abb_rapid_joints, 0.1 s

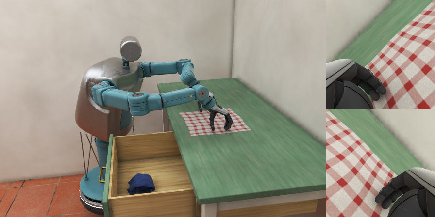R joints 116 32 -89 69 85 -58 12, 749 -177 820, 0 0 -100, 90 44 0, 46, tips 15 16 125, 21 77 125, 4 77 125. L joints 117 12 -90 89 59 -99 100, 642 40 820, 0 0 -100, -90 -44 0, 46, tips 15 -16 124, 21 -77 125, 4 -77 125. Torso joints 81. Base. Camera 934 -1483 1451, -32 87 -37, 94 32 -4
T_ROB_R: MoveAbsJ [115.5,32.3,-88.6,68.5,84.6,-58.2,11.7], vmax, fine, tool0;
T_ROB_R: g_MoveTo 45.8;
T_ROB_R: Set_thumb [15.2,16.4,124.5];
T_ROB_R: Set_index [20.9,77.0,125.4];
T_ROB_R: Set_middle [4.3,77.4,125.3];
T_ROB_L: MoveAbsJ [117.5,11.7,-89.9,88.7,59.4,-98.8,99.8], vmax, fine, tool0;
T_ROB_L: g_MoveTo 45.9;
T_ROB_L: Set_thumb [14.8,-16.2,124.2];
T_ROB_L: Set_index [21.3,-76.9,125.3];
T_ROB_L: Set_middle [4.2,-77.4,125.3];
Set_torso [81.4];
Set_base [0.0,0.0,0.0];

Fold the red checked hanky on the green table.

T_ROB_R: g_MoveTo 46.1;
T_ROB_R: Set_thumb [15.4,16.0,124.6];
T_ROB_R: Set_index [20.9,77.2,125.1];
T_ROB_R: Set_middle [4.3,77.3,124.9];
T_ROB_L: MoveAbsJ [117.5,11.8,-89.8,88.8,59.4,-98.8,99.8], vmax, fine, tool0;
T_ROB_L: g_MoveTo 45.8;
T_ROB_L: Set_thumb [14.9,-16.1,124.2];
T_ROB_L: Set_index [21.2,-76.9,125.3];
T_ROB_L: Set_middle [4.2,-77.5,125.3];
Set_base [0.1,0.2,0.0];
